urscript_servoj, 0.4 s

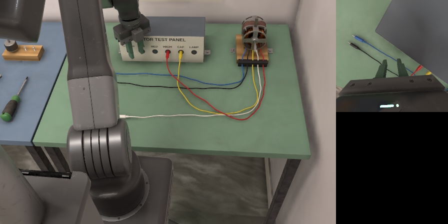R joints -12 48 86 0 45 -30, 574 43 888, 0 0 -100, 67 -74 0, 28. Torso joints 497. Camera -326 -226 1699, 62 12 -77, 12 -99 -6
servoj([-0.2113, 0.8446, 1.5063, -0.0031, 0.7850, -0.5227])
rq_move(191)
set_torso([0.497])

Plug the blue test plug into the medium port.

servoj([-0.3334, 0.8559, 1.5184, -0.0047, 0.7622, -0.8867])
